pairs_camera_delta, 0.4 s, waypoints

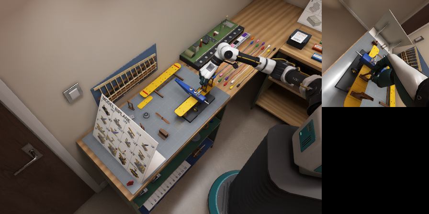R 263 -140 1362, -10 52 85, -71 56 -43, 1, tips 15 38 124, 23 54 125, 6 54 125, -10 43 56, -22 42 51. Base. Camera 2071, -4 -57 -82

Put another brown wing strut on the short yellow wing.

position x=+0 y=+0 z=+0 grip=+4 thumb thumb_x=+0 thumb_y=-3 thumb_z=+0 index index_x=+0 index_y=+3 index_z=+0 middle middle_x=+0 middle_y=+3 middle_z=+0 ring ring_x=+0 ring_y=+0 ring_z=+0 little little_x=+1 little_y=-1 little_z=+1 | base forward=+0 left=+0 turn_left=+0.0
